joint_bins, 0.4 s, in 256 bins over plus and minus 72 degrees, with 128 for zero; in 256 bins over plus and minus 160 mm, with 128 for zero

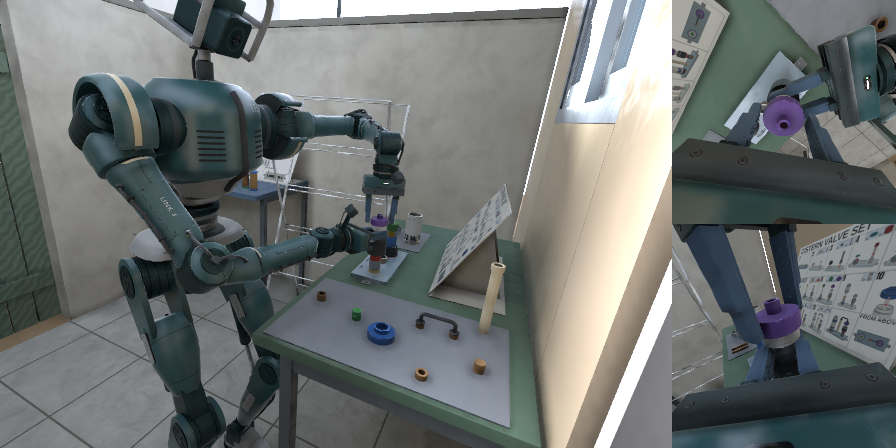R joints 37 -8 -85 78 134 10 -98, 343 329 133, 29 96 -4, 96 -29 0, 25. L joints 106 80 -111 127 89 -83 -7, 342 327 174, 1 -1 -100, -80 -60 0, 58. Torso joints 410. Base. Camera 759 -516 458, -53 79 -31, 82 57 7

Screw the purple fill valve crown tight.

128 128 128 128 128 128 128 1 129 128 127 128 129 128 211 136 128 128 128 128
